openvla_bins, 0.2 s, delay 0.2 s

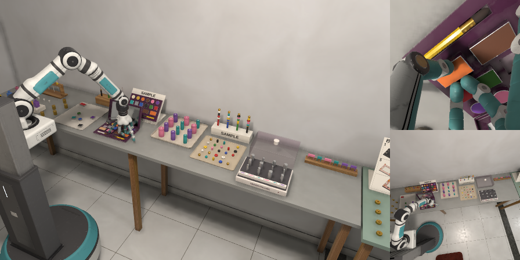R -462 23 2102, -4 84 54, 44 -47 76, 18, tips 0 -16 145, 99 -32 140, 7 15 145, -9 16 146, -90 -30 144. Base. Camera 1219, 4 -84 -55

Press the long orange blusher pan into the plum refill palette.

126 120 124 128 128 128 60 128 126 128 133 126 123 129 130 128 127 129 128 128 128 128 128 128 128
